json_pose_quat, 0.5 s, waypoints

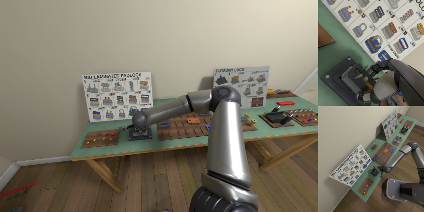R 508 -167 50, 2 4 -100, 90 -43 0, 48, tips 13 9 105, 20 69 105, 6 69 105, -8 33 55. Base. Head -32 40. Camera 123 -47 543, 65 -41 -64, -53 -85 0
{"arm": {"position": [0.508, -0.167, 0.050], "rotation": [0.010, -0.847, -0.532, -0.017], "gripper": 0.048, "thumb": [0.013, 0.009, 0.105], "index": [0.020, 0.069, 0.105], "middle": [0.006, 0.069, 0.105], "ring": [-0.008, 0.033, 0.055]}, "base": [0.000, 0.000, 0.000], "head": [-0.559, 0.697]}

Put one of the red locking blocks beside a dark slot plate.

{"arm": {"position": [0.508, -0.167, 0.092], "gripper": 0.049, "index": [0.020, 0.070, 0.105], "middle": [0.005, 0.070, 0.105]}, "head": [-0.556, 0.697]}
